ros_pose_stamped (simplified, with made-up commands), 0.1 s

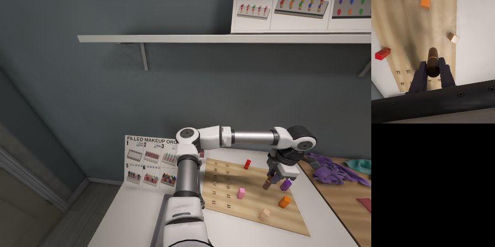R 594 -326 223, 0 -1 -100, -100 2 0, 22. Base. Camera 258 9 714, 82 8 -57, 10 -99 0
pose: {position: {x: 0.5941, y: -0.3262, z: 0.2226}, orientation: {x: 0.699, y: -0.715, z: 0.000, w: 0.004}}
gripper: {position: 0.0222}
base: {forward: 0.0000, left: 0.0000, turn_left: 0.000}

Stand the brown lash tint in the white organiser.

pose: {position: {x: 0.6344, y: -0.2880, z: 0.2195}, orientation: {x: 0.700, y: -0.715, z: 0.000, w: 0.002}}
gripper: {position: 0.0002}
base: {forward: -0.0001, left: -0.0002, turn_left: 0.000}
